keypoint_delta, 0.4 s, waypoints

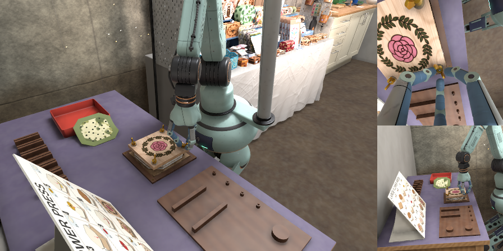R -4 490 648, 0 100 0, 100 0 -6, 19, tips 0 -18 147, 15 9 146, -15 9 146. Base. Camera 560, 1 54 84, 100 -1 0

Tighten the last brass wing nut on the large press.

R499502500497500504505500497t500500500i500500500m500500500 B500500500
